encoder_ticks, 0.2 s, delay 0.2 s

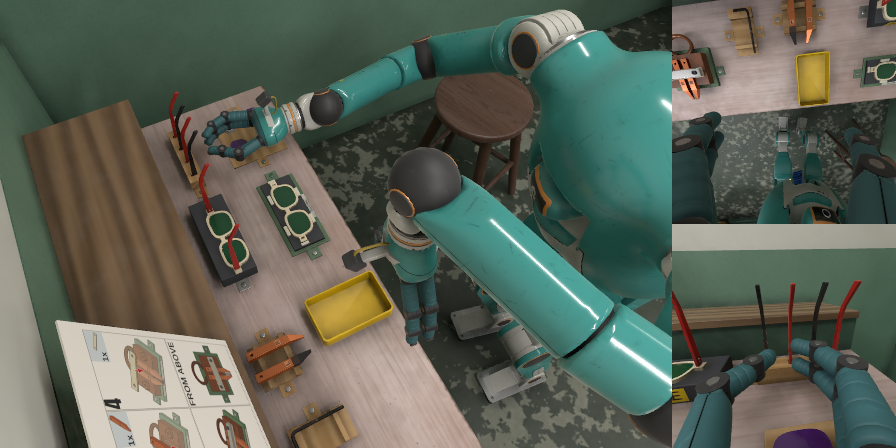R joints 38 52 -7 105 -8 -28 147, 687 -348 71, 100 5 -5, 5 -100 1, 15, tips 0 -17 145, 12 15 146, -12 16 147. L joints 144 62 -85 94 -62 98 -26, 494 116 243, 0 0 -100, 0 -100 0, 126, tips 0 75 145, 12 -74 147, -12 -74 147. Torso joints 360. Base. Camera 677 396 934, -16 -49 -86, -95 31 0
2482,2642,1966,3238,1959,1734,3725,15,0,-17,145,12,15,146,-12,16,147,3682,2751,1079,3114,1346,3160,1751,126,0,75,145,12,-74,147,-12,-74,147,360,0,0,2048

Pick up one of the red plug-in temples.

2506,2606,1973,3201,1969,1747,3683,15,0,-17,145,12,15,146,-12,15,146,3681,2751,1079,3114,1346,3159,1751,126,0,75,145,12,-74,147,-12,-74,147,361,0,0,2048
